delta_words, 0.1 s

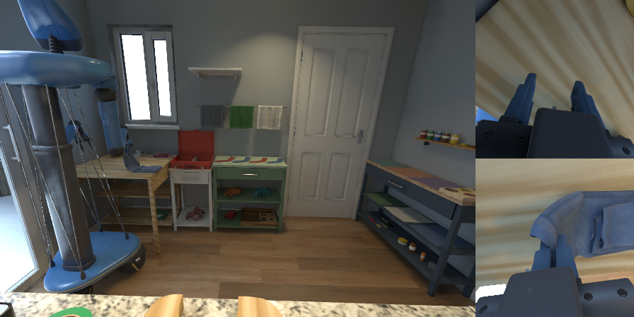R -926 424 1621, 0 99 15, 100 -1 2, 10. L -1288 385 1649, 2 94 34, 79 -22 58, 50. Base. Camera 1319, 1 26 96, 100 -2 0

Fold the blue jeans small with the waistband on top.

R right 37 up 15 near 3 tipaway 3 cw 1 tipleft 5 close 4 L right 0 B500500500
